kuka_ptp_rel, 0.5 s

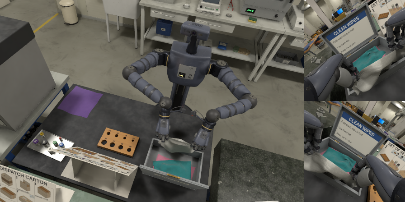R joints 103 27 -99 89 -114 62 -107, 653 -46 969, 7 16 -98, 100 1 8, 0, tips 12 43 120, 22 49 125, 5 55 123, -12 45 119, -28 49 109. L joints 92 36 -83 88 67 -63 51, 663 114 968, 5 -16 -99, -99 14 -8, 0, tips 17 -33 123, 21 -48 125, 4 -46 125, -12 -47 122, -28 -49 109. Torso joints 594. Base. Camera 1237 -67 2005, -63 -9 -77, -22 97 6

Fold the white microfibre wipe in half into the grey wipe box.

R: PTP_REL {A1 -2.76, A2 -0.45, A3 -1.42, A4 -1.02, A5 -3.85, A6 -2.66, A7 1.46}
L: PTP_REL {A1 -3.11, A2 -0.35, A3 -0.61, A4 -0.88, A5 -3.31, A6 3.49, A7 0.71}
